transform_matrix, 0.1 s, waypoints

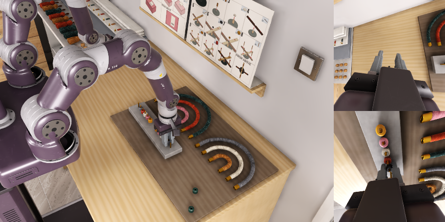R 461 -147 54, 0 0 -100, 100 0 0, 18. L 483 299 203, 67 18 -72, -18 -90 -39, 36. Base. Camera 36 -864 973, 37 64 -67, 86 -50 0
right matrix: 0.002 1.000 0.004 0.461 1.000 -0.002 -0.002 -0.147 -0.002 0.004 -1.000 0.054; gripper: 0.018
left matrix: 0.716 -0.183 0.674 0.483 -0.396 -0.901 0.177 0.299 0.575 -0.394 -0.717 0.203; gripper: 0.036
base: 0.000 0.000 0.000

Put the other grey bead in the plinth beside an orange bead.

right matrix: -0.007 1.000 0.007 0.461 1.000 0.007 -0.003 -0.147 -0.003 0.007 -1.000 0.050; gripper: 0.013
base: 0.000 -0.001 0.000
